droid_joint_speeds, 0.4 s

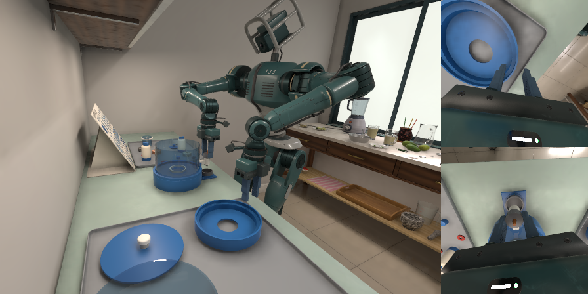R joints 78 14 -95 94 -102 82 -100, 412 7 107, 0 0 -100, -2 100 0, 33. L joints 96 54 -124 90 -86 61 -52, 476 341 86, 0 0 -100, -100 -8 0, 36. Torso joints 430. Base. Camera 920 743 407, -59 -75 -28, -79 60 6

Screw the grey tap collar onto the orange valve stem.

[-0.10, 0.02, 0.12, 0.02, -0.10, 0.09, 1.80, 1.00, 0.00, 0.00, 0.00, 0.00, 0.00, 0.00, 0.00, 0.67, 0.000, 0.000, 0.000, 0.000]
